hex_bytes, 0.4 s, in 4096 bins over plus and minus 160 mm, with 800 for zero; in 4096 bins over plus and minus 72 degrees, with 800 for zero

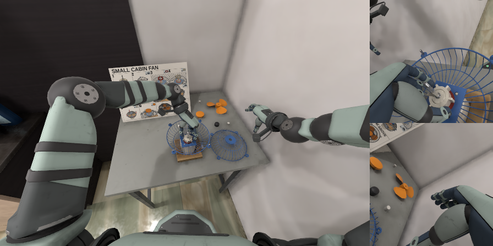R 288 390 362, 7 92 39, -15 -37 92, 81, tips 13 -10 103, 18 89 104, 3 89 105, -11 90 102. L 14 446 315, -12 95 -29, -92 1 39, 28, tips 13 -11 104, 12 -67 105, 5 -37 53, -9 -36 47. Base. Camera 560, 0 75 66, 100 0 0

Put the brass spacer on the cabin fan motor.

8008008008008008000008008008008008008008008008008008008008C77EF5998008008009DA7FC7EF7FD8018177FB8007FD83380D80C837800800800
